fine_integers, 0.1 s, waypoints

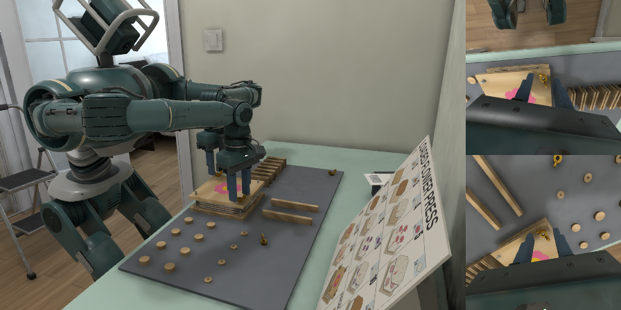R 476 -71 840, 0 0 -100, -31 -95 0, 39. L 346 59 842, 0 0 -100, 31 95 0, 39. Base. Camera 818 -813 1232, -41 85 -33, 91 42 -4
47599,-7128,84002,-31030,4873,-56,3894,34587,5862,84191,4860,30990,29,3894,0,0,0

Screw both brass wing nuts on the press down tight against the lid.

47622,-7121,84001,-31018,4960,-52,2594,34600,5868,84178,4932,30982,27,2594,41,-5,0
